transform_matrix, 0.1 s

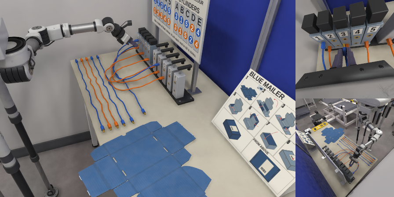R 843 387 126, 70 11 -70, 15 -99 -1, 14. Base. Camera 447 -968 847, 26 73 -63, 94 -33 0
matrix: 0.696 0.154 0.701 0.843 0.103 -0.988 0.114 0.387 0.710 -0.007 -0.704 0.126; gripper: 0.014
base: 0.000 0.000 0.000

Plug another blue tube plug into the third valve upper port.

matrix: 0.703 0.067 0.708 0.851 0.042 -0.998 0.053 0.386 0.710 -0.007 -0.704 0.116; gripper: 0.000
